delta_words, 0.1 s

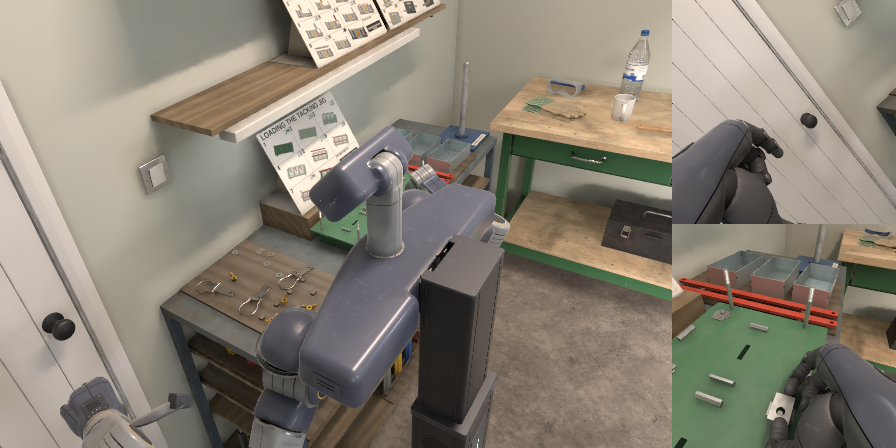R 171 960 1522, -44 85 29, 55 0 83, 15, tips 17 26 107, 17 66 109, 7 45 64, -10 42 57, -21 41 52. L -442 726 528, -31 88 36, 57 48 -66, 51, tips 15 -2 124, 14 -92 125, 6 -44 74, -10 -40 66, -21 -39 59. Base. Camera 1038, -4 57 82, 100 7 0

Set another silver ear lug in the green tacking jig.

R down 3 close 15t499503498i501494497m500500500r500500499l500501499 L right 0 tipaway 0t500500500m500500500r500500499l500499500 B500500500
